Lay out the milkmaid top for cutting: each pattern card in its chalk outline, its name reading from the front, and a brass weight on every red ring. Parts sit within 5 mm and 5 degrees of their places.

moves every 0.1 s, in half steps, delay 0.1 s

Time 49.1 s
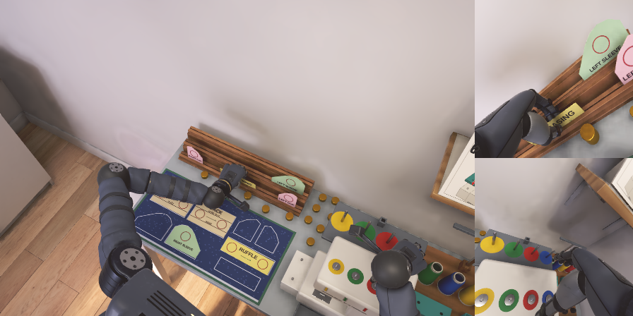C556 R599743339500600500579500561096t515488623i521606624m504606625r487607622l472604602e588732252 L506818444513593535456537418007t515465624i524443626m506444626r490460566l478461560e412755408

L501498501t500496500
Lt500498500m500502499
Lt501493497i499504498m499504497r500500499l501500499
Lt501487495i499507497m499507496r500500497l501500497
L500500500t502483493i498509496m499509495
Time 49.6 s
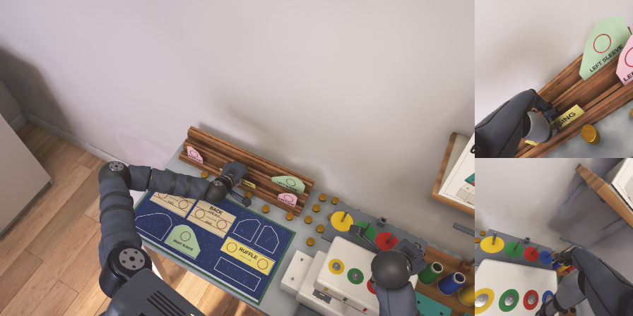C556 R599743339500600500579500561096t515488623i521606624m504606625r487607622l472604602e588732252 L506818444510595530454531417000t515461624i524448626m506448626r490460565l479461559e413754408

Lr500500497l501499497
L499496499r500500497l501499497
L499476496
L499456490496500501500r500500497l500500498
L500452462488500505500
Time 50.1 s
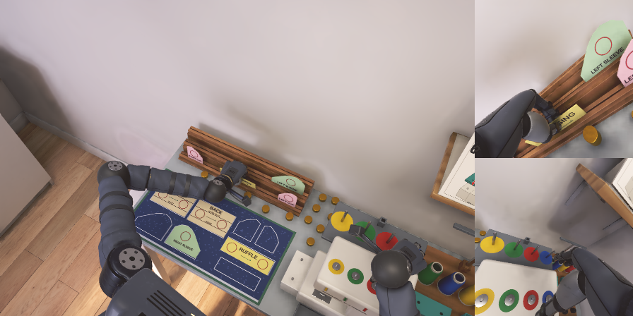C556 R599743339500600500579500561096t515488623i521606624m504606625r487607622l472604602e588732252 L506813443509595529454530416000t515460624i524449625m506448625r490460560l479460554e412752408

L501462431480500511500r500499497l500500498
L504482410473500514500e518488508
L505498400470500517500
L504506395468500519500r500499498l500499499
L504510393468500519500
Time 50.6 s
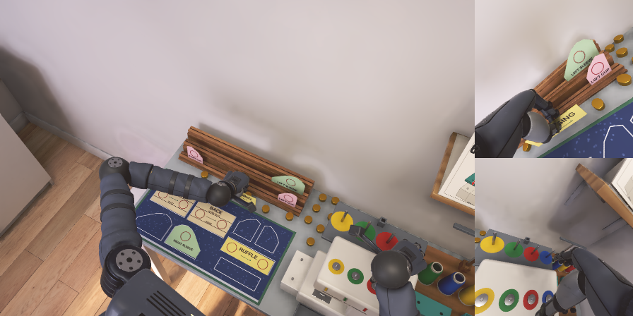C556 R599743339500600500579500561096t515488623i521606624m504606625r487607622l472604602e588732252 L506809419497600506452504412000t515460624i524449625m506448625r490459557l479460552e416751410

L506512394467500517500
L506514394467500517500r499498499l500499499
L505514397467500517500
L505514397468500519500e554516505
L504516395468500519500e557518502
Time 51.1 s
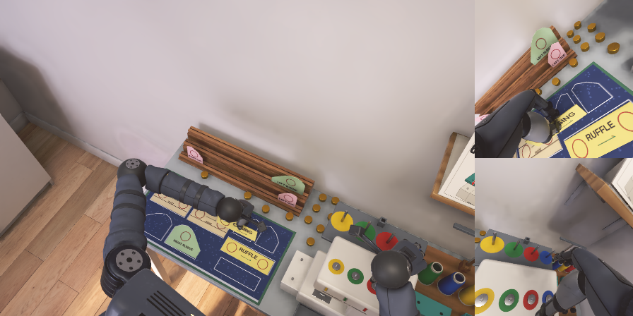C556 R599743339500600500579500561096t515488623i521606624m504606625r487607622l472604602e588732252 L507813389481595476454470416000t515460624i524449625m506448625r490457556l478458551e429755411

L504518395467500517500e555524498
L504520395467500517500
L504520401470500517500
L503518421477500513500
L502516446483500508500
